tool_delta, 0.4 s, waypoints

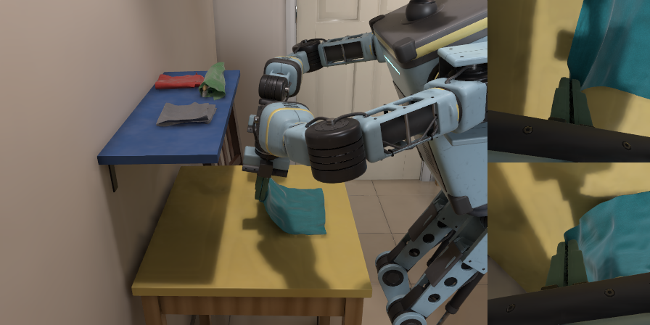R 28 604 1268, -19 95 -23, 98 17 -9, 2. L 14 605 1056, -18 98 6, 98 18 -5, 2. Base. Camera 715, -2 44 90, 100 5 0

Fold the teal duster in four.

R497521496501500500501 L497519496500500500501 B500500500
